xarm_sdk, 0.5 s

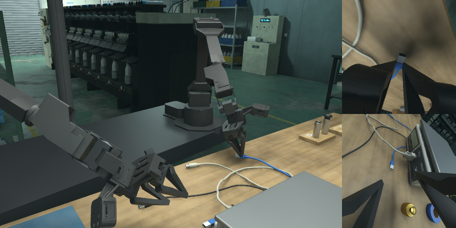R 510 -85 91, 44 66 -61, 77 9 64, 59. L 407 299 29, 31 15 -94, -46 89 0, 12. Camera 866 -410 432, -71 63 -32, 66 75 1
right.set_servo_cartesian([510.5, -85.3, 90.8, 133.8, -27.8, 122.3])
right.set_gripper_position(764)
left.set_servo_cartesian([407.1, 299.0, 28.6, -179.7, 20.2, -152.7])
left.set_gripper_position(157)

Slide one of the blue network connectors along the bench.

right.set_servo_cartesian([510.2, -85.4, 90.9, 133.8, -27.7, 122.3])
right.set_gripper_position(763)
left.set_servo_cartesian([405.1, 309.2, 19.1, -179.6, 20.3, -154.1])
left.set_gripper_position(29)
